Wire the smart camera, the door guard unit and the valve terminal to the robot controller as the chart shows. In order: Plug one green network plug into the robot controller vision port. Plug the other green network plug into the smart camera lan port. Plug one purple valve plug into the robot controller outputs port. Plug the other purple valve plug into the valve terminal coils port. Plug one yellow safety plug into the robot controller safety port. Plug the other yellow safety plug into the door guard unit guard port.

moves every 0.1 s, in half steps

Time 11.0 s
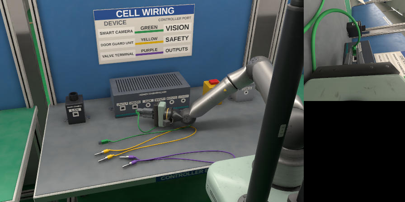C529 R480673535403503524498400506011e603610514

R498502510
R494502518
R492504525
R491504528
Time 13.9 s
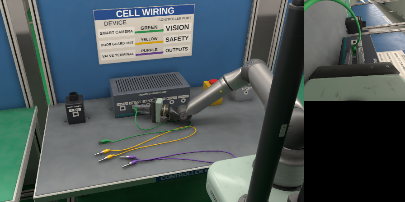C529 R476673545402502522499400502011e599613514

hold
hold
hold
R494500512
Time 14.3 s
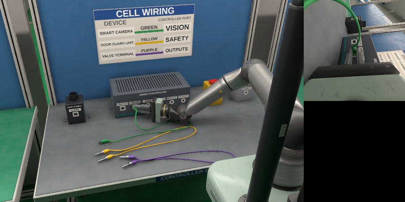C529 R476673545402502522499400502011e599613514

R496500508
R497500503
R499500498
hold
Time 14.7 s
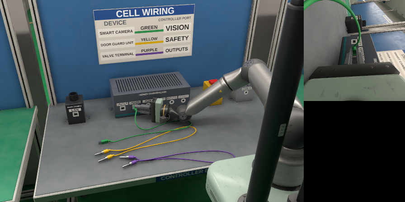C529 R476673545403502524499400502011e599613514

R500500497
hold
hold
R500500497500500500517
hold
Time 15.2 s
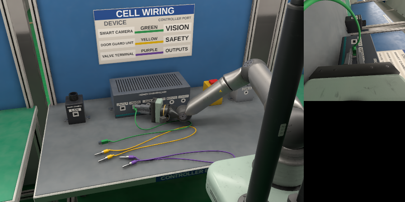C529 R476673545403502524499400502016e599613514

hold
hold
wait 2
R507500499
R515496496
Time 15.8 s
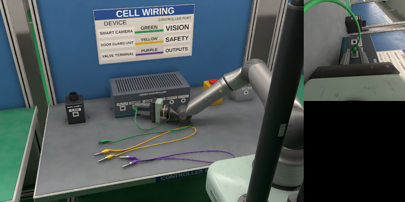C529 R476673545403502524499400502028e600613514

R527484491
R534470485
R535458480503496497500
R527454476507492497504
